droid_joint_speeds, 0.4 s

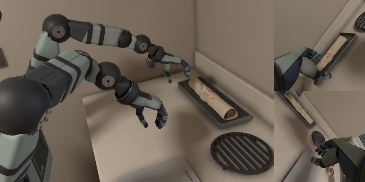R joints 150 13 68 106 67 -17 2, 461 -30 171, 0 0 -100, 100 1 0, 20, tips 13 23 104, 18 55 105, 3 55 105, -10 56 102. L joints 152 4 -9 90 -9 -14 -3, 633 258 144, 18 -2 -98, -98 0 -18, 58, tips 13 -4 104, 18 -75 105, 3 -75 106, -11 -75 102. Torso joints 650. Base. Camera 372 -619 609, 9 87 -48, 98 -18 -13

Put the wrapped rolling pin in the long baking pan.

done
